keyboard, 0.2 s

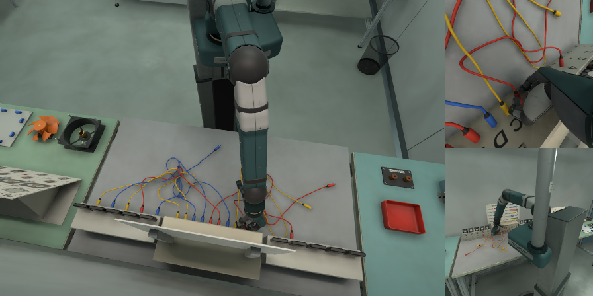R 65 900 103, -55 73 -42, 83 55 -13, 1, tips 20 35 106, 19 57 108, 7 44 63. Base. Camera 943, -1 90 44, 100 1 0

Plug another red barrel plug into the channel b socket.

> w1 x1
